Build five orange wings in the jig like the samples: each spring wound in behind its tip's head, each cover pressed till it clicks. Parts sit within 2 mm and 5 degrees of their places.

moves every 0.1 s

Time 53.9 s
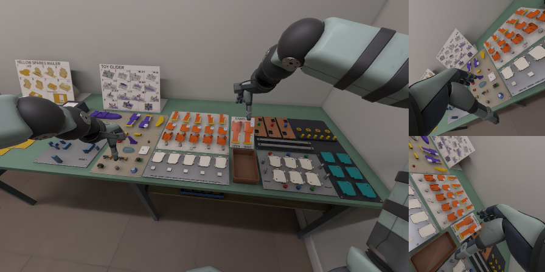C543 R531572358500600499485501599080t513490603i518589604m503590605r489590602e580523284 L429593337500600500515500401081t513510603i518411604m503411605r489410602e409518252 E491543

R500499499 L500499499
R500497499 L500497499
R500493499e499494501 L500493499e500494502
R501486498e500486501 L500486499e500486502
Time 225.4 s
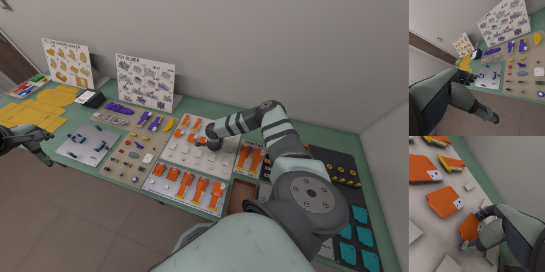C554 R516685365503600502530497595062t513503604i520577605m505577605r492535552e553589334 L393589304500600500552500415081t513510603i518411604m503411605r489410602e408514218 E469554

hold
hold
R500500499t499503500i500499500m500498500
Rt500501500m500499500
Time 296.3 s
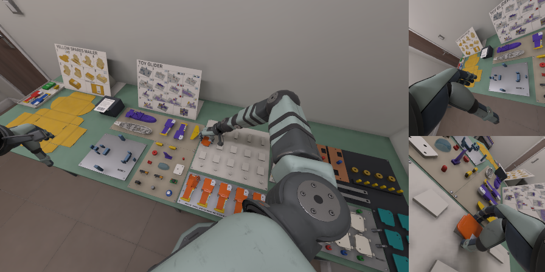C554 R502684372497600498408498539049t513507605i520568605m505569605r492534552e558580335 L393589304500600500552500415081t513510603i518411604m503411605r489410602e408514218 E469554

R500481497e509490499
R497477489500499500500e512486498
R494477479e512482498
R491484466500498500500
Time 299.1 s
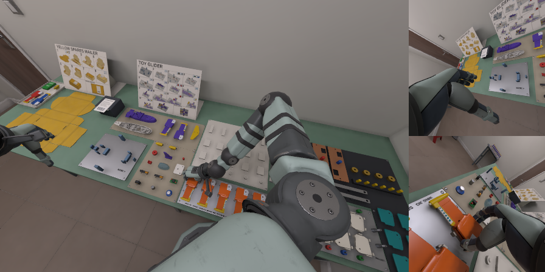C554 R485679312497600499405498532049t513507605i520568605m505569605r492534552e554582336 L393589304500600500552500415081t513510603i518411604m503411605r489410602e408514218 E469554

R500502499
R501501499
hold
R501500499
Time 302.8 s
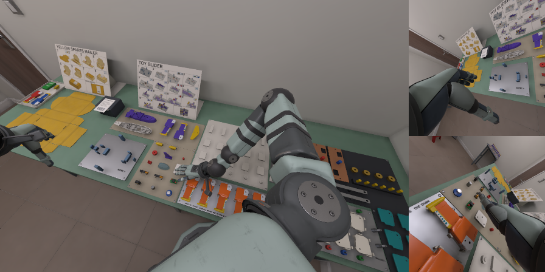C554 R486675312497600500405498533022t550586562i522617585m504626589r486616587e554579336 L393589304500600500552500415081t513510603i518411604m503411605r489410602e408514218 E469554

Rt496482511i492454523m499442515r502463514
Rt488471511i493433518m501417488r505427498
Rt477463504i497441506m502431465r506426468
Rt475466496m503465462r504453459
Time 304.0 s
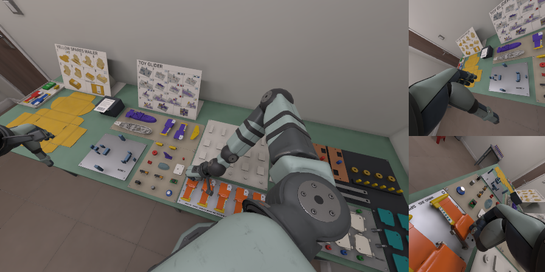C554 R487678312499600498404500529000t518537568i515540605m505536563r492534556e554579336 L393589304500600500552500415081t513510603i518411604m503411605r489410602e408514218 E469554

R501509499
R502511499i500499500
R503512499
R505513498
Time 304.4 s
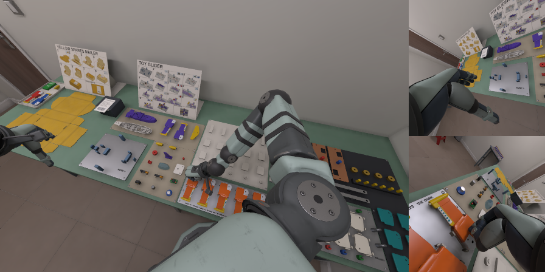C554 R485679313498600498404499529000t518537568i515535603m505536563r492534556e553580337 L393590304500600501552500415081t513510603i518411604m503411605r489410602e408514219 E469554

Ri499504502
hold
Ri499506502
Ri499507502
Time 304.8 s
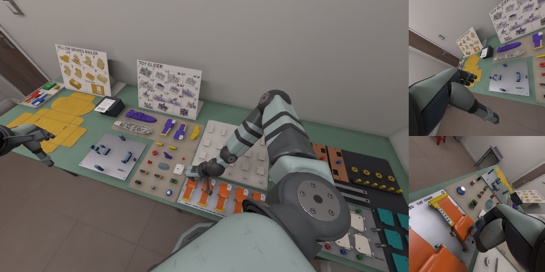C554 R485679313498600498404499529000t518536568i515535602m505536563r492534556e553581337 L393590304500600501552500415081t513510603i518411604m503411605r489410602e408514219 E469554

R506509498i499507503
R506503498i498509503
R510497497e509497499
R516490495i498509503e518495497
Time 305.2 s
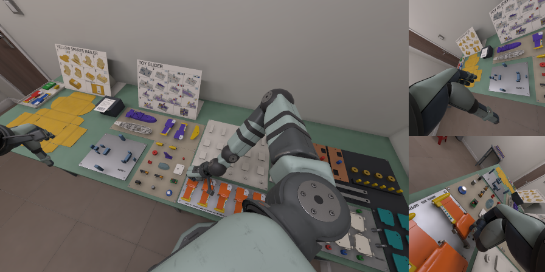C554 R488678312500600498404500529000t518537568i514542605m505536563r492534556e555579336 L393590304500600500552500415081t513510603i518411604m503411605r489410602e408514218 E469554

R526489492501500499500i499507502e527493495
R538492487500500498500i500499500e538497490
R540499486i501495499e540502487
R532503489500500499500
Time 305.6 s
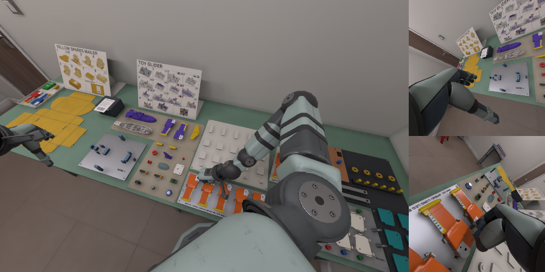C554 R502676308502600498404502529000t518537568i514542605m505536563r492534556e569578332 L393589304500600500552500415081t513510603i518411604m503411605r489410602e408514218 E469554

R519506493i501497499
R508508497i500499500
R502510499
R499510500
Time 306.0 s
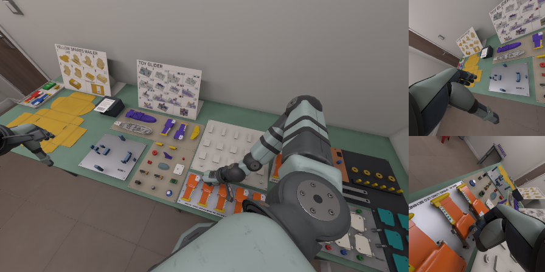C554 R505678307501600498404502529000t518537568i515537604m505536563r492534556e573581330 L393589304500600500552500415081t513510603i518411604m503411605r489410602e408514218 E469554

R501511499
R503512498
R504513498i499506502
R505512498500499498500i499508503
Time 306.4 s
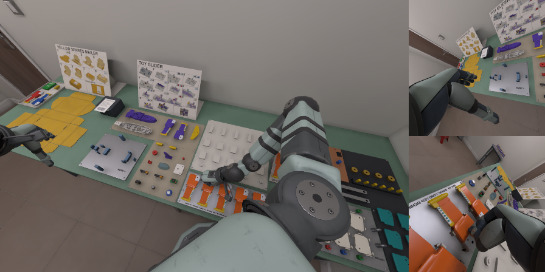C554 R504679308500600498404501529000t518537568i516532601m505536563r492534556e571582331 L393590304500600501552500415081t513510603i518411604m503411605r489410602e408514219 E469554

R506512497i498510504
Ri498512505
Ri497513505
R507508497
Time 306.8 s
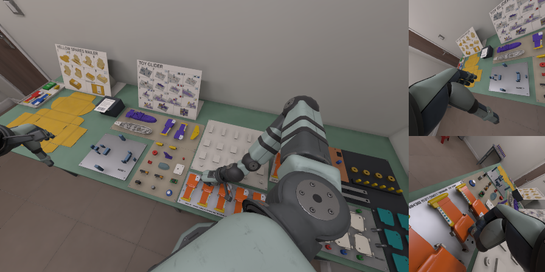C554 R504679308501600498404501529000t518537568i516533602m505536563r492534556e571582331 L393589304500600501552500415081t513510603i518411604m503411605r489410602e408514219 E469554

R507503497i497514505
R510497497i497514504
R515491496i498513504
R524489492
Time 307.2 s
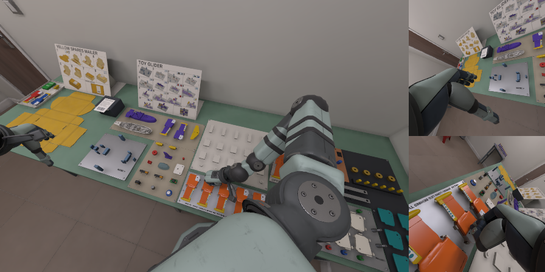C554 R509676306502600498404503528000t518537568i513546606m505536563r492534556e576580329 L393589304500600500552500415081t513510603i518411604m503411605r489410602e408514218 E469554

R536492488i500499500
R539499487i501494498
R531503489i501493498
R519506493
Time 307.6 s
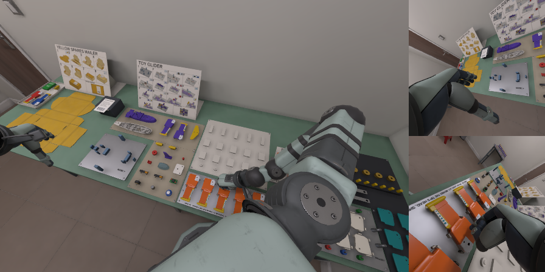C554 R522676302502600498404502528000t518537568i514541605m505536563r492534556e592579318 L393589304500600501552501415081t513510603i518411604m503411605r489410602e407514218 E469554

R508508498i500498499
R502510500i500499500
R499510500i500499500
R501511498i500502501
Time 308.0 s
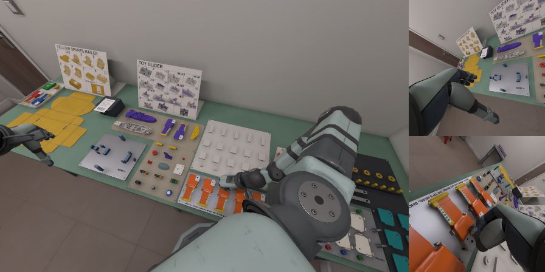C554 R523679302501600498404502528000t518537568i515534602m505536563r492534556e592580318 L393590304500600500552500415081t513510603i518411604m503411605r489410602e408514218 E469554

R503512498i499505502
R505513497i499505502
R506512497499499499500
Ri498509503
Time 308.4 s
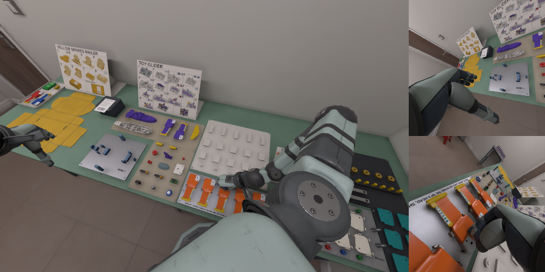C554 R522679303500600498404501528000t518536568i516531601m505536563r492534556e590580320 L393590304500600501552500415081t513510603i518411604m503411605r489410602e408514219 E469554

Ri498510504
Ri498512505
R508508496i497516506
R508502496i497515506
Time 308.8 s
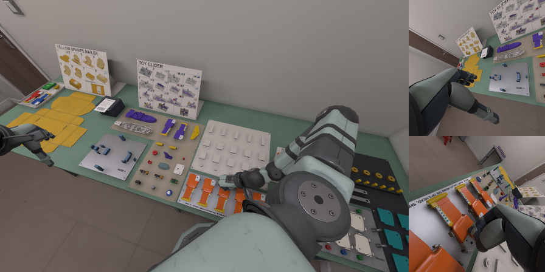C554 R523679302501600498404501528000t518537568i516534602m505536563r492534556e591580319 L393590304500600500552500415081t513510603i518411604m503411605r489410602e408514219 E469554

R511497496500500498500i497515505e516497486
R515492496i498514504e530498469
R517489495i498512503e546503442
R519491491500500501500i500502500e548512423
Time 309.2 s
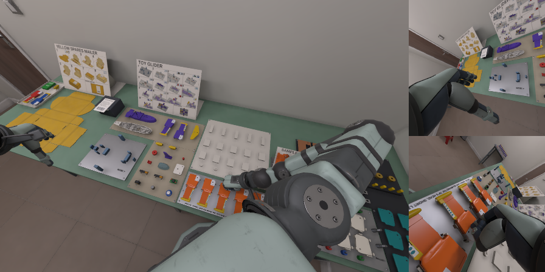C554 R528675300502600498404503528000t518537568i513550607m505536563r492534556e603579305 L393589304500600500552500415081t513510603i518411604m503411605r489410602e408514218 E469554

R525496489i500496499e536509427
R529499489i501494499e522499443
R528501491i501495499
R524504493i501496499
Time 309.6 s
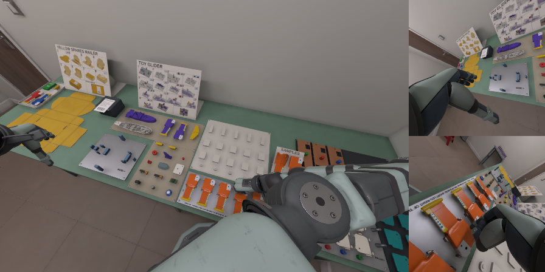C554 R539675297501600498404502528000t518537568i514544606m505536563r492534556e614581280 L393589305500600501552500415081t513510603i518411604m503411605r489410602e407514219 E469554

R516507496i501496499
R507508498
R501509498i500499500
R499510499
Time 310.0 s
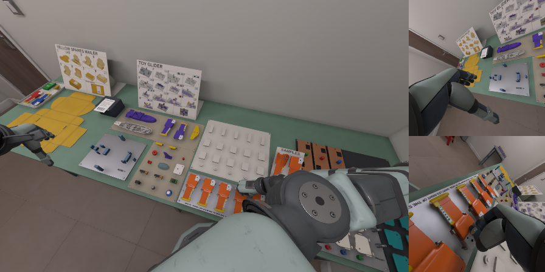C554 R542678296501600498404501528000t518537568i515538604m505536563r492534556e614581277 L393589304500600500552500415081t513510603i518411604m503411605r489410602e408514219 E469554

R501512498
R504513498
R506513497i499506502
hold
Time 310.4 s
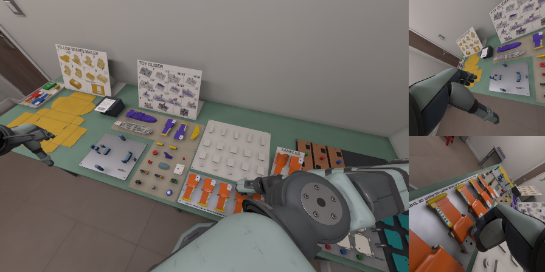C554 R541679297500600498404501528000t518537568i516532601m505536563r492534556e615582280 L393590305500600501552500415081t513510603i518411604m503411605r489410602e408514219 E469554

Ri498510504
Ri497513505
Ri497514505
R509507496i497513505
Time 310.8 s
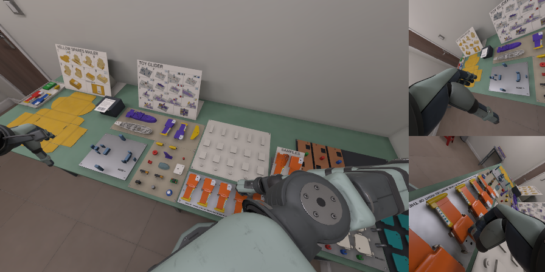C554 R541679297501600498404501528000t518536568i516533602m505536563r492534556e614582280 L393590304500600501552500415081t513510603i518411604m503411605r489410602e408514219 E469554

R508502496i497515505
R511496496i497515504
R517490495
R528490492
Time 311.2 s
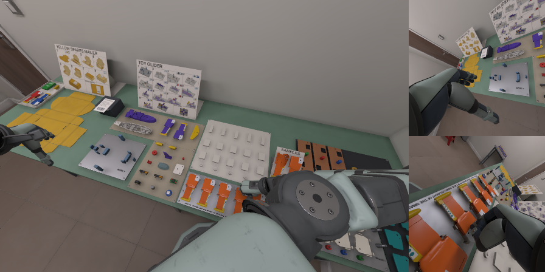C554 R545677295502600497404502528000t518537568i514545606m505536563r492534556e615578274 L393589304500600500552500415081t513510603i518411604m503411605r489410602e408514218 E469554

R539493486500501500500i500498500
R539500486i501496499
R530504490i501495499
R516507495
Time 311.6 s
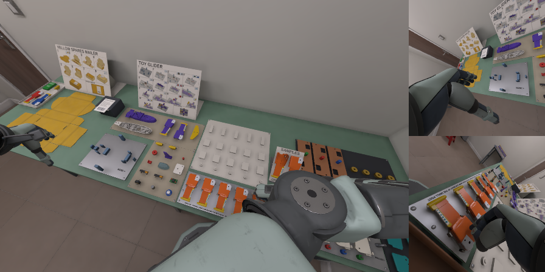C554 R560676291501600497404502529000t518537568i514542605m505536563r492534556e616570264 L393589305500600501552501415081t513510603i518411604m503411605r489410602e408514219 E469554

R506509498
R501510499
R500510499e500511503
R502512498i499502501
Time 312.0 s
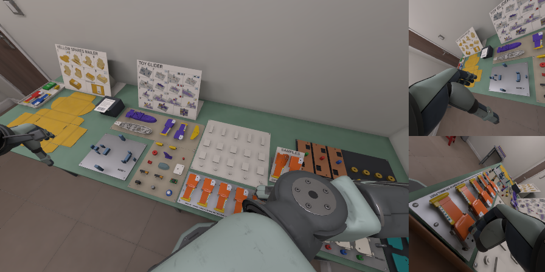C554 R561678291501600498404501529000t518537568i515535603m505536563r492534556e616572264 L393589305500600500552500415081t513510603i518411604m503411605r489410602e408514219 E469554

R503513498i499502501
R505513498i499504502
hold
Ri498509504
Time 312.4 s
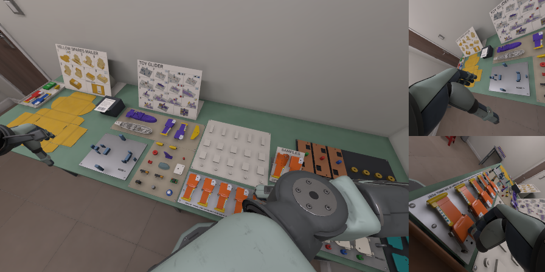C554 R560679292500600498404501528000t518536568i516531601m505536563r492534556e617573265 L393590305500600501552500415081t513510603i518411604m503411605r489410602e409514219 E469554

Ri498511504
Ri498512505
R507507497i498513505
R506500497i497514505
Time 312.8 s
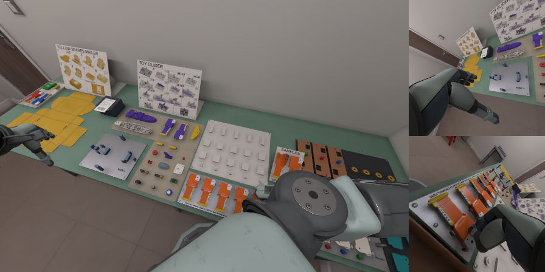C554 R561678291501600497404502529000t518536568i515535603m505536563r492534556e616573265 L393589305500600501552500415081t513510603i518411604m503411605r489410602e408514219 E469554

R504489503
R499477511i497514504
R492467522i499503501
R489465530i501496499
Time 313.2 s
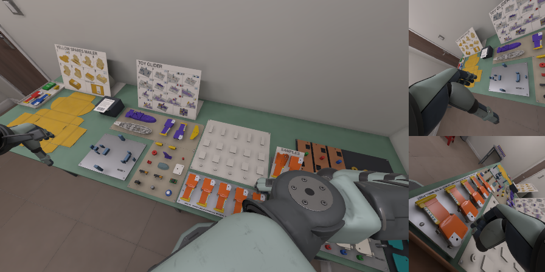C554 R559668297501600497404502529000t518537568i513547607m505536563r492534556e615567264 L392589304500600500552500415081t513510603i518411604m503411605r489410602e407514219 E469554

R488465536i501493498e499493509
R487466538i501494498e499498512
R488467538
R490470534i500499500
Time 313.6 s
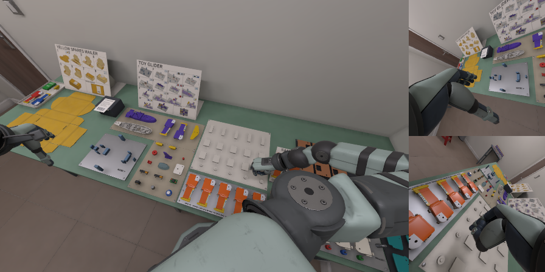C554 R554655313501600497404502529000t518537568i514540604m505536563r492534556e615565268 L393589304500600500552500415081t513510603i518411604m503411605r489410602e408514219 E469554

R491475527
R493482520
R495488513
R497493507
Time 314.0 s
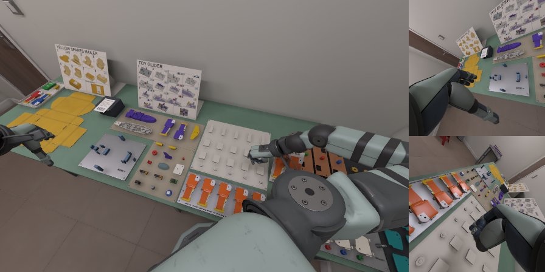C554 R551648321501600497404502529000t518537568i514540605m505536563r492534556e615565273 L393589304500600500552500415081t513510603i518411604m503411605r489410602e408514218 E469554

R499496502
hold
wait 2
Rt499500503i500504501m500500501
Rt498496519i499518504m500502513r500498506
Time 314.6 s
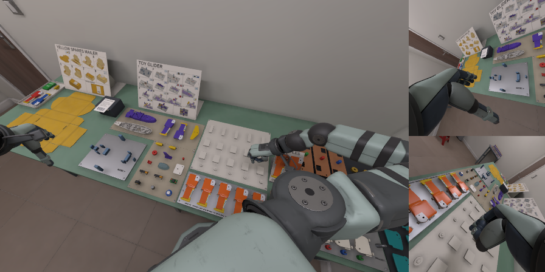C554 R551648322501600497404502529000t518537568i514541605m505536563r492534556e615565273 L393589304500600500552500415081t513510603i518411604m503411605r489410602e408514218 E469554

Rt497479534i500533503m499515532r499503525
Rt496459532i502544499m498542539r498528544
Rt496456518i504532497m499550529r498552540
Rt498471505i504521496m500536512r499551522
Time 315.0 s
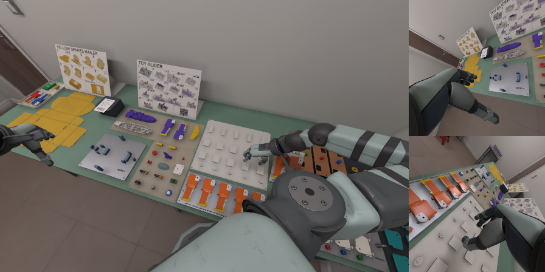C554 R551648322501600497404502529057t514505605i516580607m503569604r491555599e615565273 L393589304500600500552500415081t513510603i518411604m503411605r489410602e408514218 E469554

Rt499486499m500518501r499529504
Rt500494499i501506498m500508500r500514498
Rr500507499
hold
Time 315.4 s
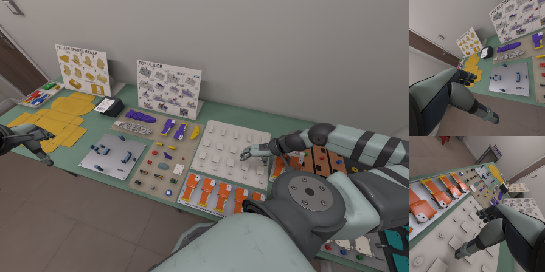C554 R551648322501600497404502529080t513490603i518587605m503589605r490588602e615565273 L393589304500600500552500415081t513510603i518411604m503411605r489410602e408514218 E469554

hold
hold
hold
hold
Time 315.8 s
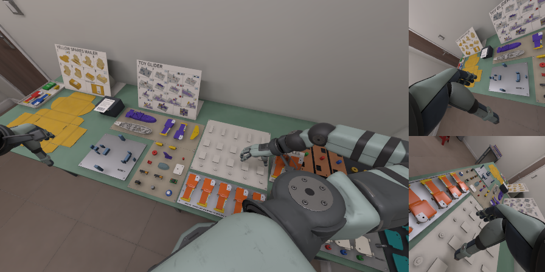C554 R551648322501600497404502529080t513489603i518586605m503590605r490590602e615565273 L393589304500600500552500415081t513510603i518411604m503411605r489410602e408514218 E469554

hold
hold
hold
hold
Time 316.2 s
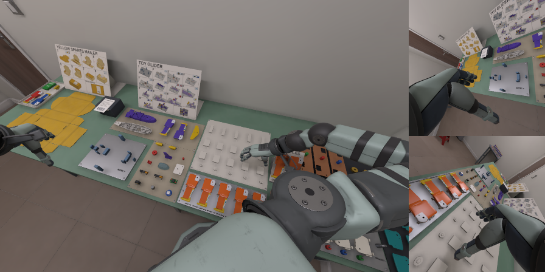C554 R551648322501600497404502529080t513489603i518586605m503590605r490590602e615565273 L393589304500600500552500415081t513510603i518411604m503411605r489410602e408514218 E469554

done
